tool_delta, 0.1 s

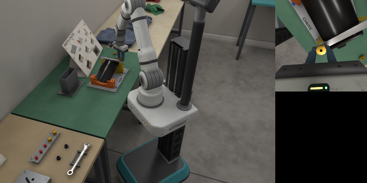R -119 991 1491, 0 100 0, -73 0 68, 29. Base. Camera 1134, 0 66 75, 100 0 0

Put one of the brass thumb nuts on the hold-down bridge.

R500500502500500562471 B500500500
